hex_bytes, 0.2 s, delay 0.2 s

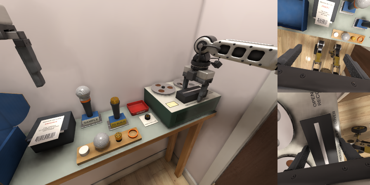R 247 253 428, 0 100 0, 42 0 -91, 78. L -255 84 172, 0 100 0, 92 0 39, 110. Base. Camera 1134, 0 50 87, 100 0 0

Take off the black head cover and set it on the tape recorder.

8007FF80480080181DA78800800800800800800000800800800
